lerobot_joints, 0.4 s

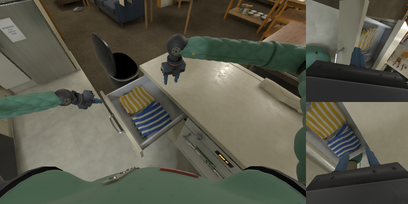R joints 78 43 -88 122 -101 89 -117, 618 -98 1077, 1 0 -100, 28 -96 0, 50. L joints 60 79 -96 121 73 -21 -101, 596 343 914, 40 -55 -74, 44 -59 68, 0. Torso joints 827. Base. Head 0 55. Camera 128 2 1578, 57 0 -82, 0 -100 0
{"right_j1.pos": 78.5, "right_j2.pos": 43.0, "right_j3.pos": -87.8, "right_j4.pos": 122.4, "right_j5.pos": -100.8, "right_j6.pos": 89.4, "right_j7.pos": -116.8, "right_grip.pos": 46, "left_j1.pos": 59.7, "left_j2.pos": 78.5, "left_j3.pos": -95.5, "left_j4.pos": 121.1, "left_j5.pos": 73.4, "left_j6.pos": -21.4, "left_j7.pos": -101.3, "left_grip.pos": 0, "t1.pos": 827.1, "forward.pos": 0.0, "left.pos": 0.0, "turn_left.pos": 0.0, "pan.pos": -0.1, "tilt.pos": 54.9}

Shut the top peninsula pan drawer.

{"right_j1.pos": 78.6, "right_j2.pos": 49.4, "right_j3.pos": -86.6, "right_j4.pos": 124.0, "right_j5.pos": -99.7, "right_j6.pos": 89.4, "right_j7.pos": -117.7, "right_grip.pos": 52, "left_j1.pos": 56.2, "left_j2.pos": 77.7, "left_j3.pos": -98.7, "left_j4.pos": 117.2, "left_j5.pos": 88.9, "left_j6.pos": -7.4, "left_j7.pos": -120.7, "left_grip.pos": 0, "t1.pos": 827.2, "forward.pos": 0.1, "left.pos": 0.0, "turn_left.pos": 0.0, "pan.pos": -0.1, "tilt.pos": 54.9}
